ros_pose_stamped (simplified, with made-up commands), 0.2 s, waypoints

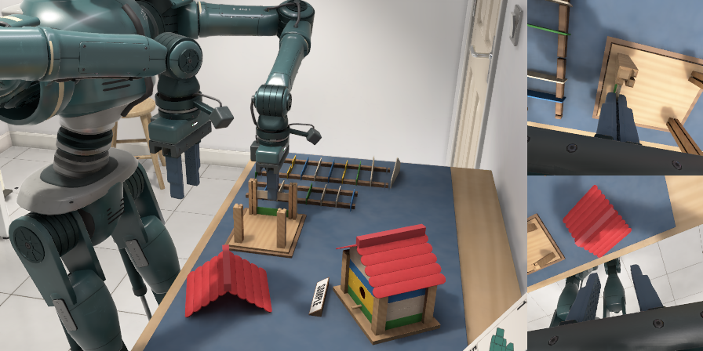R 357 -211 1080, 0 0 -100, 0 -100 0, 40. L 378 105 915, 0 0 -100, 16 -99 0, 1. Base. Camera 813 -945 1513, -36 82 -44, 92 39 -1
right_pose: {position: {x: 0.3567, y: -0.2108, z: 1.0805}, orientation: {x: -1.000, y: 0.000, z: 0.000, w: 0.000}}
right_gripper: {position: 0.0398}
left_pose: {position: {x: 0.3783, y: 0.1051, z: 0.9149}, orientation: {x: 0.997, y: 0.082, z: -0.001, w: 0.000}}
left_gripper: {position: 0.0009}
base: {forward: 0.0000, left: 0.0000, turn_left: 0.000}

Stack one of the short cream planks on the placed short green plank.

right_pose: {position: {x: 0.3566, y: -0.2107, z: 1.0795}, orientation: {x: -1.000, y: 0.000, z: 0.000, w: 0.000}}
left_pose: {position: {x: 0.3783, y: 0.1053, z: 0.8978}, orientation: {x: 0.997, y: 0.082, z: 0.000, w: 0.001}}
left_gripper: {position: 0.0000}
base: {forward: -0.0002, left: 0.0001, turn_left: 0.000}
